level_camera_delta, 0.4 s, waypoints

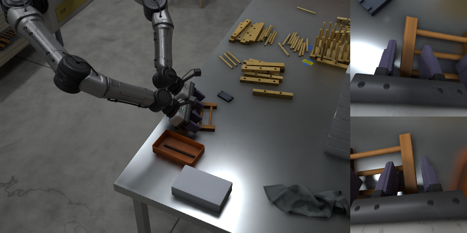R 39 1249 1239, 77 63 -10, -12 0 -99, 40. L 55 1250 1361, 76 64 -10, -13 0 -99, 40. Base. Camera 1276, -2 70 72, 100 3 0

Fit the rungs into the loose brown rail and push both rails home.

R484431489500501500501 L488432513499500500500 B500500500
